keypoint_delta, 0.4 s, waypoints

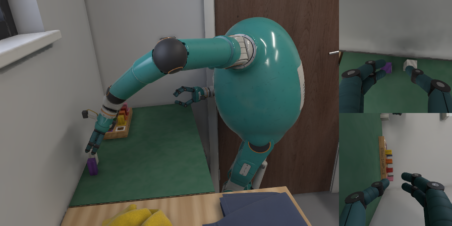R -9 525 1354, -95 -2 -30, 2 -100 0, 23, tips 0 -20 146, 12 19 147, -12 20 147. L -342 509 890, -55 84 -4, -8 -1 100, 38, tips 0 28 146, 12 -27 147, -12 -26 147. Base. Camera 1415, -4 41 91, 100 10 0

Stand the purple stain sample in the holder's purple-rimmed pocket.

R500501500500505500500496500t500499501i500500500m500500500 L497536478498499502500498493t500500500i500500500m500500500 B501500500
